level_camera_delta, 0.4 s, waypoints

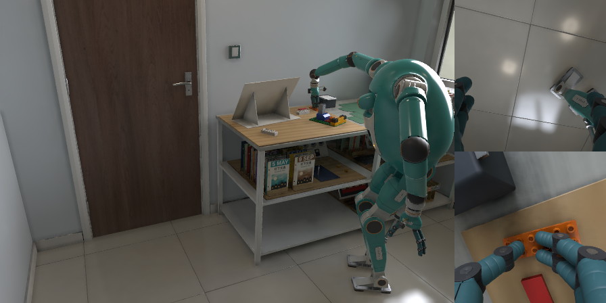R 618 664 2499, 11 98 19, 10 18 -98, 12, tips 0 -15 145, 12 14 146, -12 14 146. L 776 959 1301, 0 100 1, -53 -1 85, 126, tips 0 75 145, 12 -74 147, -12 -74 147. Base. Camera 1480, 0 38 93, 100 0 0

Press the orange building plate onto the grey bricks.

R503501466499500500503t500500501i500502500m500504502 L500500500501500501500 B500500500
